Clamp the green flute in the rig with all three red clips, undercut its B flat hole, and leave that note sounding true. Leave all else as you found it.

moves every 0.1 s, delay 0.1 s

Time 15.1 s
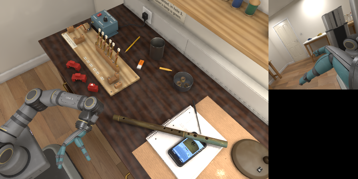C556 R451687298526529408405490470081t513490603i518589604m503590605e392704371

hold
R500498500
R500495500e500496500
R500490500e500491500
R500485499e500484500
R500479499e500478500
R500473499e500474500
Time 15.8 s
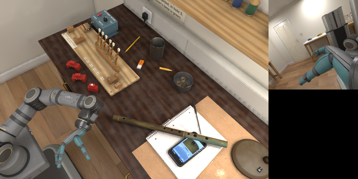C556 R450683298526529408405490470081t513490603i518589604m503590605e392701371

R501468500e501470499
R501467500e501469499
R501467500e501469499
R500468500e500470500
R500469500e500470500
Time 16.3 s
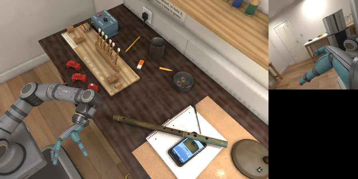C556 R451670298526529408405490470081t513490603i518589604m503590605e393689371

R500469500e500470500
R500471499e500471500
R500472499e500471500
R500472499e500472500
R501472500e500472500
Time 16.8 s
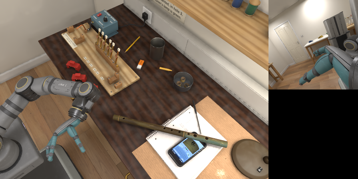C556 R450660298526529408405490470081t513490603i518589604m503590605e393679371

R501472500e500472500
R501472500e500472500
R500472500e500472500
R500472500e500473500
R500472500e500473500
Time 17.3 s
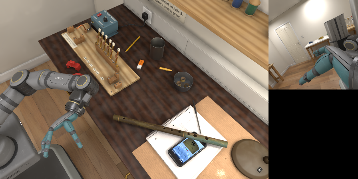C556 R451649298526529408405490470081t513490603i518589604m503590605e393668371

R500472499e500473500
R500472499e500473500
R500473499e500473500
R501475500e500474500
R501475500e500474500
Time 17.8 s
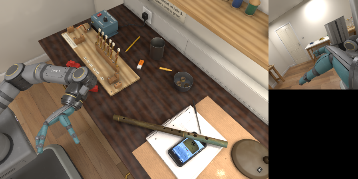C556 R451639298526529408405490470081t513490603i518589604m503590605e393658371

R501474500e500474500
R500473499e500473500
R500472499e500473500
R500473499e500473500
R500473500e500473500
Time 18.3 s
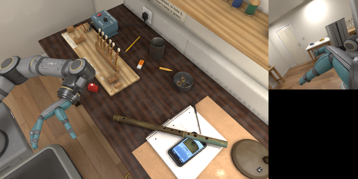C556 R451630298526529408405490470081t513490603i518589604m503590605e393648371

R500474500e500474500
R500475500e500475500
R501476500e500476500
R501477500e500476500
R501479499e500478501
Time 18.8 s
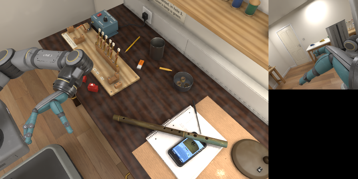C556 R451620298526529408405490470081t513490603i518589604m503590605e393639371

R500484499e499480501
R500489499e499486501
hold
hold
hold
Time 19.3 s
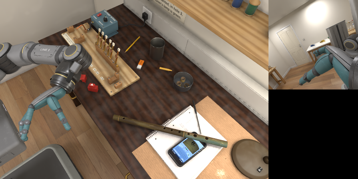C556 R450617298526529408405490470081t513490603i518589604m503590605e392634371

hold
B501499500
B505493499
B512481497
B521468495
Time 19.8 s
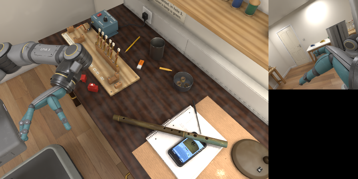C556 R453617297526528408405490471081t513490603i518589604m503590605e396634370

B529457494
B534451493
B536447492
B535447492
B532451492
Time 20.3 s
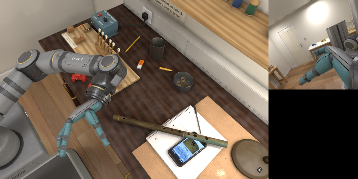C556 R484617284523529407404490473081t513490603i518589604m503590605e425634361

B527459494
B520470495
B512483497
hold
hold
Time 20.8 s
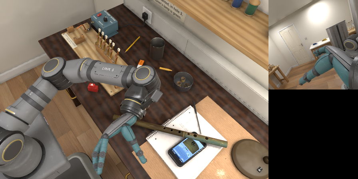C556 R497617279522529407404490475081t513490603i518589604m503590605e441634355

hold
hold
hold
hold
hold
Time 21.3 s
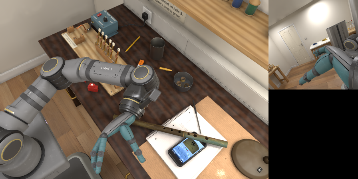C556 R496617279522529407404490475081t513490603i518589604m503590605e441634355

R501500499
R502499495500499503500
R505498487499498507500e503494497
R508496477499496514500e504489495
R514495466499494521500e507483491
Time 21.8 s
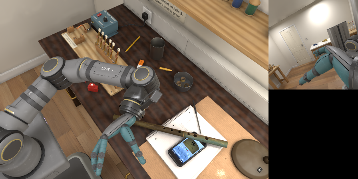C556 R497616275521530407405483473081t513490603i518589604m503590605e441633354

R520497456499490529500e509478488
R527500448499486537500e511473484
R536507443501481545500e510468481
R546517442503475552500e510463476
R556530447505468559500e509459472
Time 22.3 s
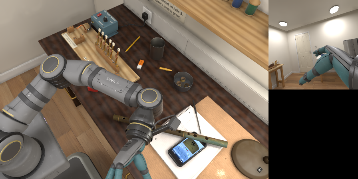C556 R509618256522541411433440456081t513490603i518589604m503590605e445623348

R566545457507460565500e506456468
R574561475508451569500e503454464
R579575500510442571500e499453461
R577585532510432570500e494452458
R570587568509423567500e489453457
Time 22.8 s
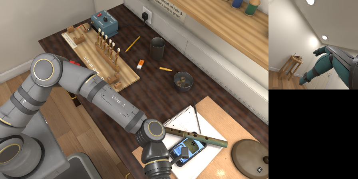C556 R536643252524570433535429439081t513490603i518589604m503590605e447607335

R556586603508415561500e486458460
R537585624509412554500e490469464
R515586625512415548500e501483467
R498583607514422543500e514497466
R487574585516429536500e524506462
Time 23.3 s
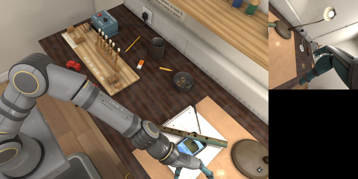C556 R547673290522591465597478505081t513490603i518589604m503590605e446596322

R481558566519434527500e528511456
R478539553522439517500e527513452
R477519543525443508500e523514451
R478502535527448500500e519514452
R480489527527454494500e515513454
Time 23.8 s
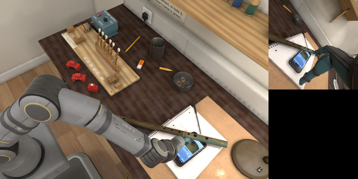C556 R538688313512599507565487575081t513490603i518589604m503590605e455601306

R482479519526461490500e510511457
R484474512524467488500e507510462
R487473506521473487500e504509467
R490476502517479488500e502508473
R492481500513486490500
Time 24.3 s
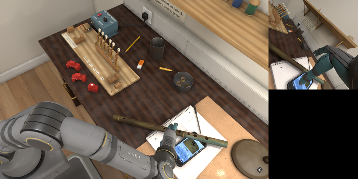C556 R533680318516591537531460586081t513490603i518589604m503590605e458604293

R495486500509491494500
hold
hold
hold
hold
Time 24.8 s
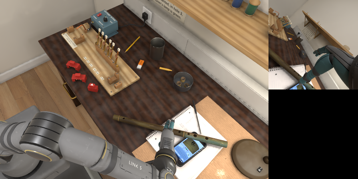C556 R532676318518587545522452585081t513490603i518589604m503590605e458605290

R500514500t500501500i500499500m500499500
R500529500500500499500t500506501i500494501m500493500
R500544500t500511501i500489501m500488500
R501550500t500515501i500486501m500488500
R500546500t500513500i500488500m500488500
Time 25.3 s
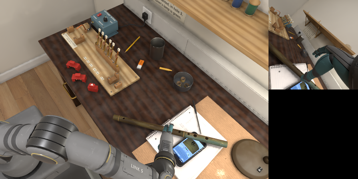C556 R532688318518587546521451585061t513502605i518576606m504577605e461610289

R500537500t500506500i500497500m500498500
R500524501t501522498i500486499m500491499
R500514501t500502500i500498500m500497500
Rt501515498i500490499m500493499
Rt499492500i500505500m500501500
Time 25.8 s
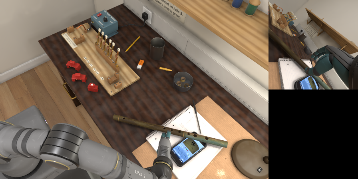C556 R532696318518587546522451585040t513516604i518566605m504570605e464616288

R500501500m500501500
hold
Rt500495500
hold
R501501502t500504500i500497500m500498500
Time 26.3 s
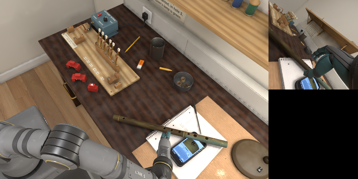C556 R532697318518587546522451585049t512508604i518571605m504570605e464616288

R505509515t500506500i500495500m500495500
R510519530499500501500t500505500i500495500
R514529543t500504500m500499500
R516534548t501518497i500489498m500495499
R514535545500500501500t500504500i500496500m500498500
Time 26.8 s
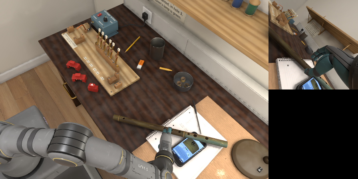C556 R535703328517588545522452585034t513518604i518563605m504566605e467622292

R512534538t500496500i500501500
R509530528t500491501i500505501m500501501
R506524519500500500500
R504516511
R502509506
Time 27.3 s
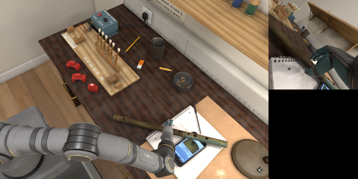C556 R539714339517588545522452585037t513514604i518564605m504565605e471633297

hold
hold
hold
Rt500503500i500497500m500497500
Rt500505500i500495500m500495500
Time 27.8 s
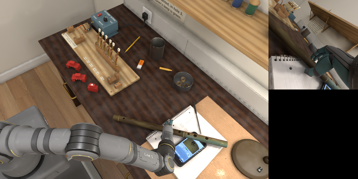C556 R539715340517588545522452585035t513515604i518563606m504563605e471634297

R500499500t500505500i500494500m500495500
Rt500504500i500494500m500495500
Rt500504500i500494500m500495500
Ri500494500m500495500
Rt500504500i500499500m500495500
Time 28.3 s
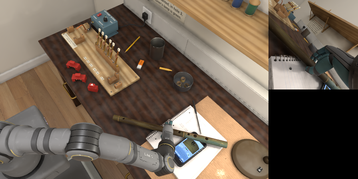C556 R539715340517588545522452585023t513520604i518556606m504557606e471633297

Rt500501499i500497499m500499499
Rt500505499i500495499m500499499
Rt501510498i500492498m500497499
Rt501511498m500497499
Rt501512498i499492498m500496499
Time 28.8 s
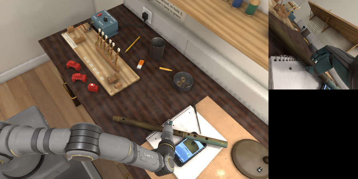C556 R539715340517588545522452585021t513521604i518555606m504556605e471633297

hold
hold
Ri500491497
hold
hold
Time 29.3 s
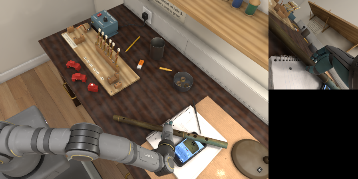C556 R539715340517588545522452585021t513521605i518555605m504555605e471633297

R500495500
R500488500
R500478500
R498469501500501500500e494473497
R488462501500505501500
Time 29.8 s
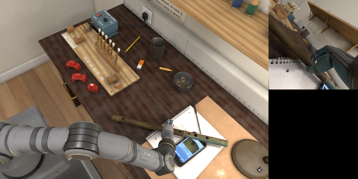C556 R539710340517588545522452585021t513521605i518554605m504555605e470629297

R473460503500510502500
R456463503499516503500
R442469505499519504500
R433477506499521504500
R429484506500521504500
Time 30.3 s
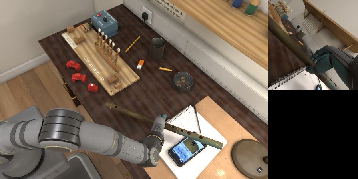C556 R525697341523588541539453579021t513521605i518554605m504555605e460606296

R430491506500521504500
R436496505500519504500
R454499503
R472500501499508502500
hold
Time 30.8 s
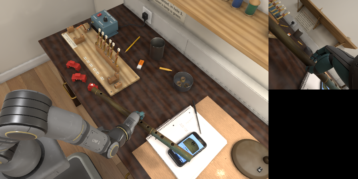C556 R503695342528589535557455569021t513521605i518554605m504555605e448593297

hold
hold
hold
hold
B500505500
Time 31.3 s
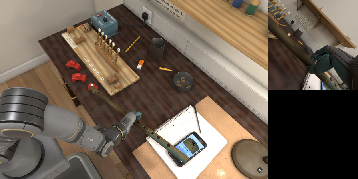C556 R503695342528590535558455568021t513521605i518554605m504555605e447593297

Rt501512497i499493498 B500513500
B501523500
B501532500
B501542500
B501550500
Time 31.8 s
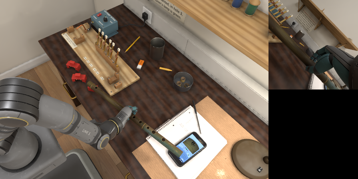C556 R496695351528590535558455568021t513521605i517554605m504555605e440593307

B502557500
B502563500
B502569500
B502573499
B503575499
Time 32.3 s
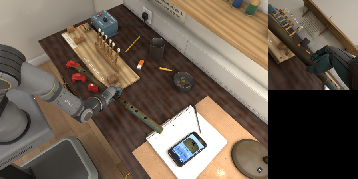C556 R475695380528590535558455568021t513521605i517554605m504555605e422593333

B503576500
B502577500
B502575500
B502572500
B502568500
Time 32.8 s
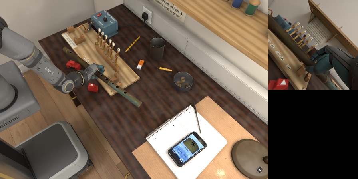C556 R454695411528590534558455568021t513521605i517554605m504555605e400593363

B502563500
B502557499
B502549500
B501541500
B501532500
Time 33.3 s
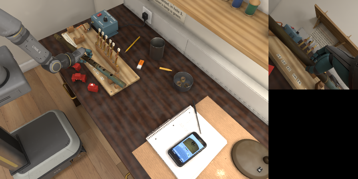C556 R440695430528590534558455568021t513521605i517554605m504555605e385593386

B500523500
B500512500
hold
hold
hold
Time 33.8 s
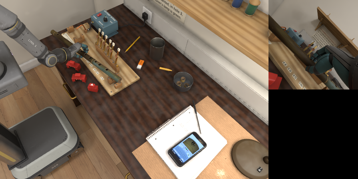C556 R437695435528590534558455568021t513521605i517554605m504555605e381593390

hold
hold
hold
R501500514501504500500
R502501529501509500500
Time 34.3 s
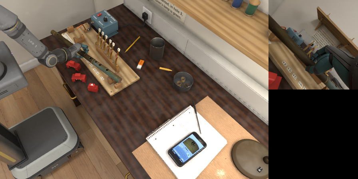C556 R437695436529589534559455567021t513521605i517554605m504555605e381593391

R504504543502514501500
R505508549502516501500
R506510543501515501500
R505511533501512501500
R504509520
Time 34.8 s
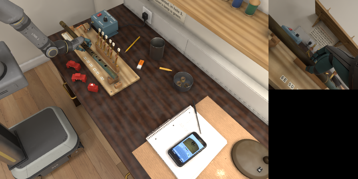C556 R439698451533589530570455555021t513521605i517554605m503555605e384595400

R503506511501505500500
hold
R501501503
hold
hold
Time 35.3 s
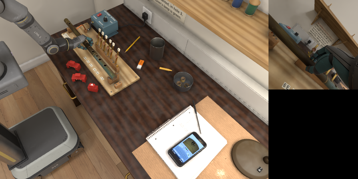C556 R440699453535589530572454552021t513521605i517554605m503555605e385597403

hold
R504511501500500499500
R507522502500501497500t500512496m500497499
R507529502
R505528501
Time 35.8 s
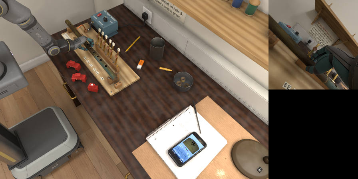C556 R441705454537588530571453552021t512521604i517554605m503555605e389601404

R503520499
R502512498
R502507498499500499500
R501506499497500498500
R501506500
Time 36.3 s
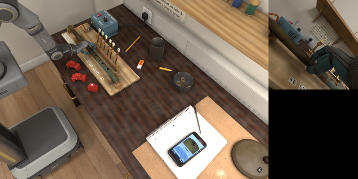C556 R442709454538588529571452552021t512521604i517554605m503555605e392606405

R501505500497500498500
hold
R500501500
hold
hold
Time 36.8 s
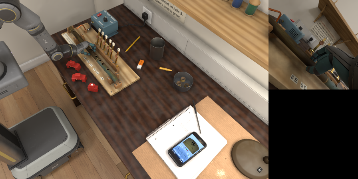C556 R442711454539588527570452553021t513521604i517555605m503556605e393607406

hold
Rt500506499i500496499m500498499
Rt501500500i500499500m500499500
Rt500499500i500501500m500501500
Rt500499500i500502500m500502500
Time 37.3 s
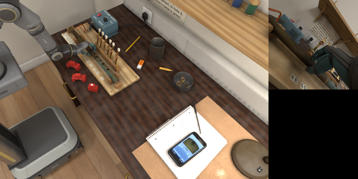C556 R442711454539588527570452553023t513520604i517556606m503556606e393607407

Rt500498500i500502500m500503500
Rt500498500i500503500m500503500
Rt500494500i500508500m500507500
hold
Rt500497500
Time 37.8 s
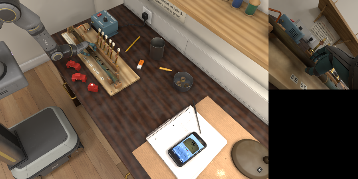C556 R442711454539588527570452553035t513515604i518563606m503563606e393607406

hold
hold
hold
R498494498
R493484495
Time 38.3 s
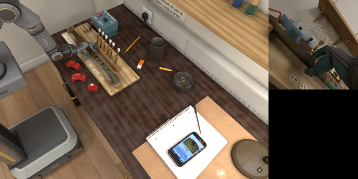C556 R442710454539588527570452553038t513514604i518565606m503564606e393607406

R493476488498498499500
R498473478494493498500
R505475469489488496500
R509479462486485495500
R509482457484483495500
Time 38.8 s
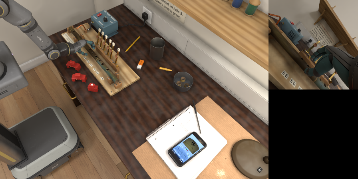C556 R442701445540589523561456565038t513514604i518565606m503564606e386598402

R507484454483482495500
R503486452482481496500
R498488452482481496500
R492490453482481497500
R487492454482481497500
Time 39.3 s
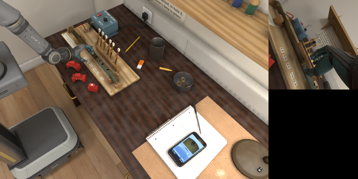C556 R443697429541590514543467584038t513514604i518565606m503564606e380592394

R481495456482481498500
R475498458483481498500
R470502462483481499500
R466505468483481499500
R466507474484482500500
